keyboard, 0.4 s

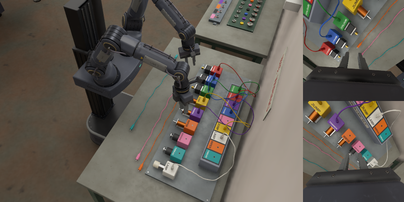R 157 1041 736, 14 97 -19, 43 -23 -87, 28. L 226 1088 1087, 20 98 -3, -98 20 -10, 28. Base. Camera 1262, 0 80 60, 100 0 0

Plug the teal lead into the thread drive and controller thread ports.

R> a68 f39 w13 k8 q8 j12 L> a19 f28 w57 i14 e6
